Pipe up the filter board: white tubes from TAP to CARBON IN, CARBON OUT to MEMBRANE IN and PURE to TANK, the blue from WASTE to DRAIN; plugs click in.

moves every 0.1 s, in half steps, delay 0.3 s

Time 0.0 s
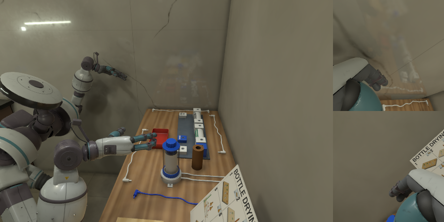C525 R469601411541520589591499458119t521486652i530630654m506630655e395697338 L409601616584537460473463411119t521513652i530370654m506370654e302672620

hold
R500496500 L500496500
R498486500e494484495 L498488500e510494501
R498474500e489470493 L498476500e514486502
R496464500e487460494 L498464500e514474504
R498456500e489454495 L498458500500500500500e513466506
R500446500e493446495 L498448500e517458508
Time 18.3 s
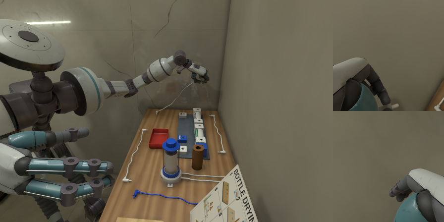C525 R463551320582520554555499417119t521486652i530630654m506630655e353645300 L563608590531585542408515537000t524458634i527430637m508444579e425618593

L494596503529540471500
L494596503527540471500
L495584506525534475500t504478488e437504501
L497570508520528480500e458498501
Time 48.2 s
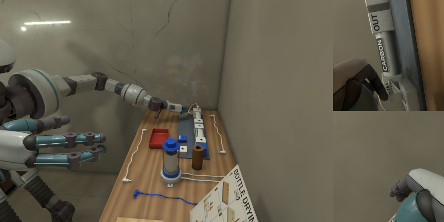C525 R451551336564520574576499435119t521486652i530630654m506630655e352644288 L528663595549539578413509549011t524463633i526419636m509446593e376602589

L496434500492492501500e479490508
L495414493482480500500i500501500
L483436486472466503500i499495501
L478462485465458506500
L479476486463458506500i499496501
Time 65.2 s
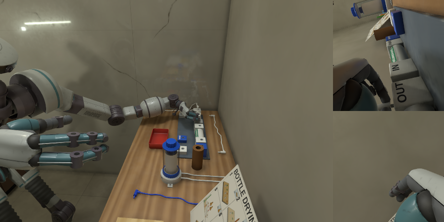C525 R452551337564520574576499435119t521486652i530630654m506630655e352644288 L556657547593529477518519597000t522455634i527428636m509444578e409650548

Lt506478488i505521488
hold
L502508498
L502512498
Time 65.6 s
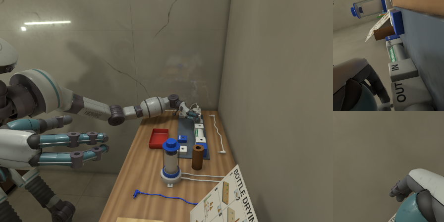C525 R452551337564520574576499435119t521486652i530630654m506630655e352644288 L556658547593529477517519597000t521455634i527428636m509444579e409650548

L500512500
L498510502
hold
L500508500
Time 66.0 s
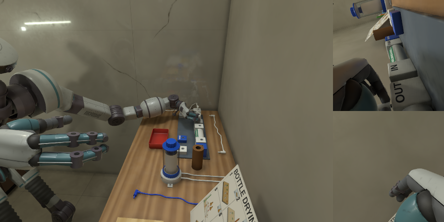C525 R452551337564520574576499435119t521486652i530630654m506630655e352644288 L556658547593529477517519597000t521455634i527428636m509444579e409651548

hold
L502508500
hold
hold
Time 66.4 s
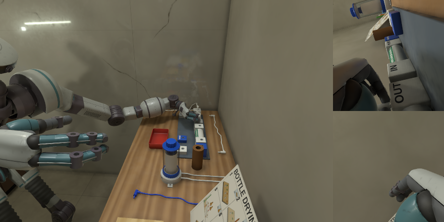C525 R452551337564520574576499435119t521486652i530630654m506630655e352644288 L556659547593529477518519597000t521454634i527428636m509444579e409651548

hold
L502504500t506481489i504518488m500501501
L500498502t504492494i502508493m500501506
L487494505502500500500t503504499i500497498m500500507
L477486507504500498500t503509500i499493499m500502510
L479466508510500497500t502510501i499493500m500501509e471494529
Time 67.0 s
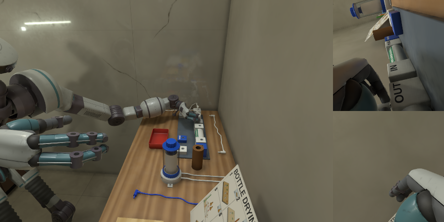C525 R452551337564520574576499435119t521486652i530630654m506630655e352644288 L556659547593529477517519597000t521454634i527428636m509444579e409651548

L489450507517500496500t500507501
L505454509516500498500t500502500
L515474512512500499500
L517494512506500499500t500499500i500501500
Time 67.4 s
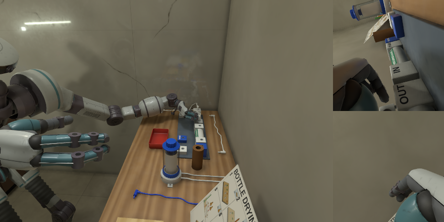C525 R452551337564520574576499435119t521486652i530630654m506630655e352645288 L553656548593530479517515597007t524462633i526422635m509446590e405651551

L513510510
L507516505
L502518502
L500518500
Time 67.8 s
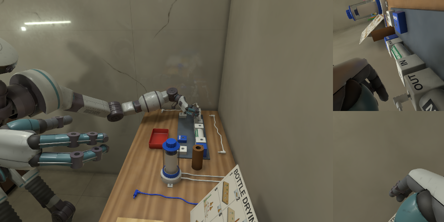C525 R452551337564520574576499435119t521486652i530630654m506630655e352644288 L555649550594530482517506598010t524464633i526420635m509446593e406646554

L500526500
L502530500
L504534500
L504528500
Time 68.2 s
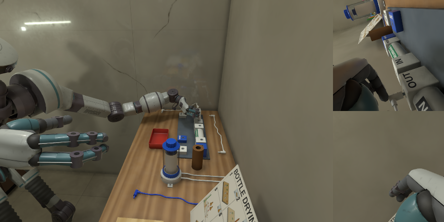C525 R452551337564520574576499435119t521486652i530630654m506630655e352644288 L556651551594529482517506598010t524463634i526420635m509446593e407646553

hold
hold
Li501503499
L502520500504498502500t500502500i500501499
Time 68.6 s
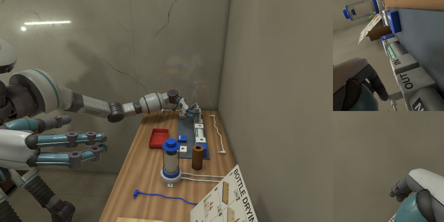C525 R451551337564520574576499435119t521486652i530630654m506630655e352645288 L556653551594529482517507598011t524463634i526418636m509446593e408647553

L491484511503488508500
L473448525502476514500
L444442550500466518500e426520534
L417470571498460522500i500499500e420540517
L408498584495456524500e409536522
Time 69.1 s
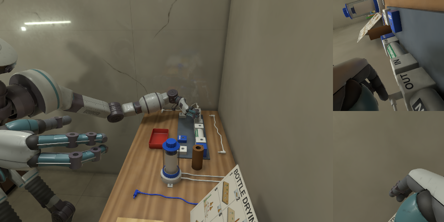C525 R452551337564520574576499435119t521486652i530630654m506630655e352645288 L556653552593532485513507599012t524464634i526419635m509446593e406647554

L411502589495454524500e405512538
L411504589495454526500e411500540
L411504589493456525500
L411502589491456525500
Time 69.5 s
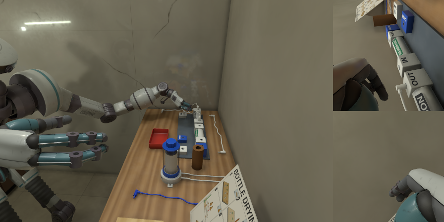C525 R452551337564520574576499435119t521486652i530630654m506630655e352644288 L541646566588546510484508598013t524465634i526418635m509446593e389652561

L413502589489456525500
L413504589487456523500
L413506591485456522500
L413506593483456522500e467500508
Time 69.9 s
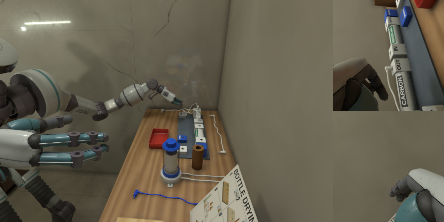C525 R452551337564520574576499435119t521486652i530630654m506630655e352644288 L521647586571562534453506588013t524465634i526418635m509446593e372652568

L415504593484456520500
L415506593482454520500
L417506589482456520500
L433518573482460518500
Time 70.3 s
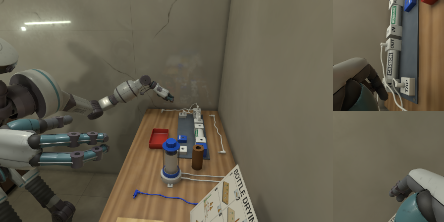C525 R452551337564520574576499435119t521486652i530630654m506630655e352645288 L502648606547576545427505568013t524465634i526418635m509446593e362651571

L456530551484466514500
L479524526491478509500
L493512509
hold
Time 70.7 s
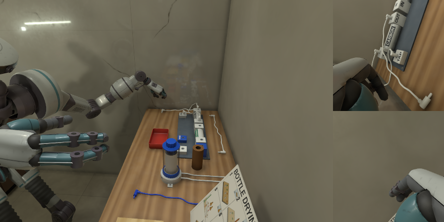C525 R452551337564520574576499435119t521486652i530630654m506630655e352645288 L485650624523586545409502542013t524465634i526418635m509446593e358649573

hold
hold
hold
L505484494494496501500
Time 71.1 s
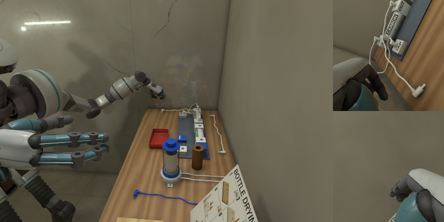C525 R452551337564520574576499435119t521486652i530630654m506630655e352644288 L481653627515589544406500533013t524465634i526418635m509446593e358649573

L511478491487490505500
L520518484481484506500
L524570481475480507500
L522588482475482505500
L515568488482486502500
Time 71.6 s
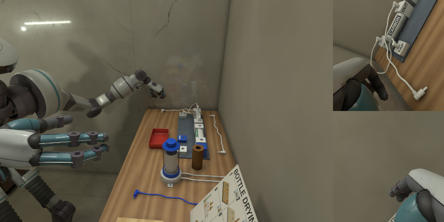C525 R452551337564520574576499435119t521486652i530630654m506630655e352644288 L482650626513591540405500530013t524465634i526418635m509446593e360647574

L507538493492492501500
hold
hold
hold
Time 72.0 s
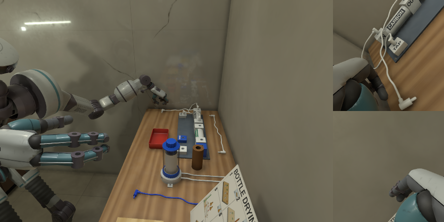C525 R452551337564520574576499435119t521486652i530630654m506630655e352644288 L486665622504596526402500518013t524465634i526418635m509446593e364650572

L509514491496504500500
L516528482494508499500
L514532483
L507528491498504500500
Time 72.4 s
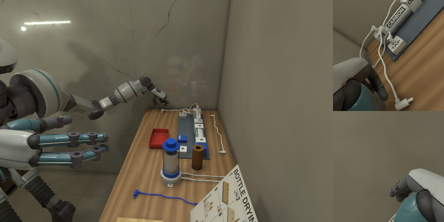C525 R452551337564520574576499435119t521486652i530630654m506630655e352644288 L486667621504597526401500516013t524465634i526418635m509446593e364651571

L502524496498502500500
L500522498
L500522500
L500522500
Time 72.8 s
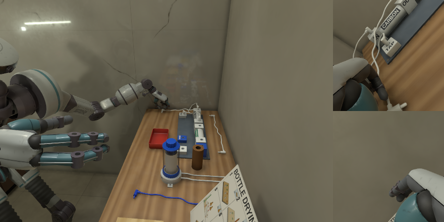C525 R452551337564520574576499435119t521486652i530630654m506630655e352644288 L489672618505597523402500520013t524465634i526418635m509446593e365652570

L500522500
L500518500
L500512500
hold
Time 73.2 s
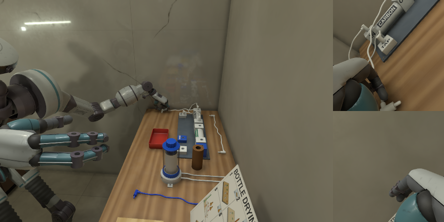C525 R452551337564520574576499435119t521486652i530630654m506630655e352644288 L489677618505597522402501521013t524465634i526418635m509446593e365654569

hold
Lt500498500i500501501
Lt500495500i500504501
hold
Li501505500
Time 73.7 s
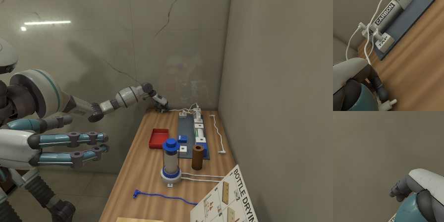C525 R452551337564520574576499435119t521486652i530630654m506630655e352645288 L489680618505597522402501521013t524465634i526418635m509446593e364655568

Li501505500
Li501505500
Lt500498499i500505500
Lt500497500i500504501
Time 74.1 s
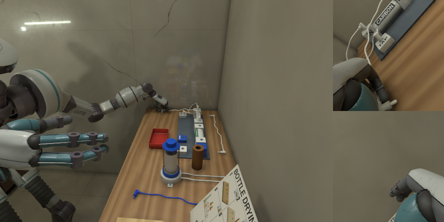C525 R452551337564520574576499435119t521486652i530630654m506630655e352645288 L489679618505597522402501521006t524461634i526422635m509446593e364655568

Lt500501499i499500500
Lt501494497i501506497m500500498
Lt502486493i503513493m500501496
Lt503480491i504517490
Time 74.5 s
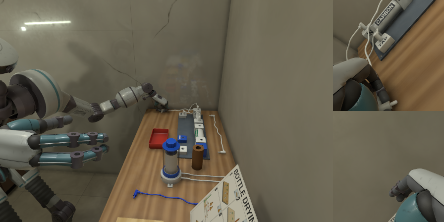C525 R452551337564520574576499435119t521486652i530630654m506630655e352645288 L489679618505597522402501521003t524460633i527427635m509446593e364655568

Li503516491m500500496
Lt502484493i503514493m500500496
Lt502489495i502511495m500500496
Lt501492497i500508497m500500496
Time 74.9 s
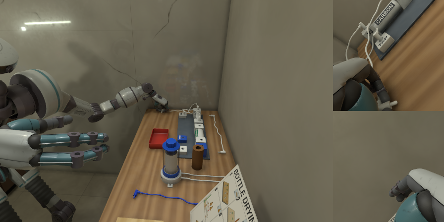C525 R452551337564520574576499435119t521486652i530630654m506630655e352645288 L489680618505597522402501521000t524458632i527429634m509447589e364655568

L500502500m500500496
Li502509496m500500496
Lt502489495i502511495m500500497
L500496500t503486493i503514493m500499498
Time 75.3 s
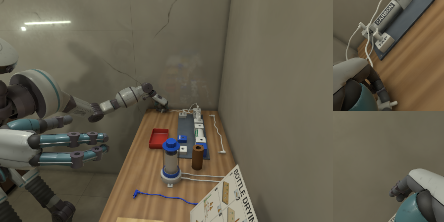C525 R452551337564520574576499435119t521486652i530630654m506630655e352645288 L489680618505597522402501521000t524458633i527429635m509446584e364655568

L501464494502500500500t503484492i503515492m500498498e504494502
L500428482504500498500t503484493e503490506
L504420446511498495500t502488495i500511494m500499498
L506434412519498494500t502490496i498509495
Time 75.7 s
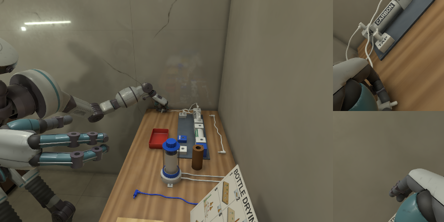C525 R452551337564520574576499435119t521486652i530630654m506630655e352645288 L489679618505597522402501521000t524458633i528429635m509446580e364655568

L506446394523498495500t503488495i499511494
L506450390525496495500t503486494i501514493
L509456388525496495500t503484492i502516491
L511454388523498493500t504482491i503518489m500500501
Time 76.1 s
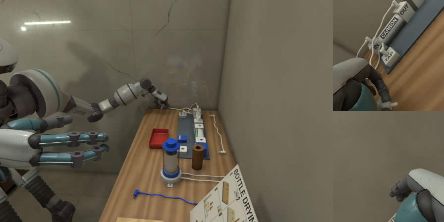C525 R452551337564520574576499435119t521486652i530630654m506630655e352645288 L490665608508595530402502520000t523457632i529429635m509444578e363655568

L510454390523498493500t504481490i504519488e515504494
L514454391525498493500e527498495
L525458390525496495500
L536462393525496495500
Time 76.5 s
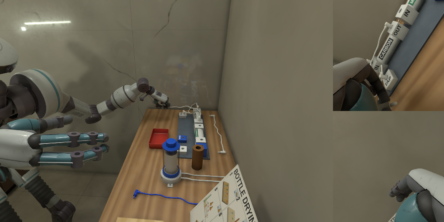C525 R452551337564520574576499435119t521486652i530630654m506630655e352644288 L492654586511588547402503518000t523457632i527429635m509444578e361657567

L552468399527498493500
L565472407527498491500
L580482418525498493500
L593490430525498493500t503483492i503517490
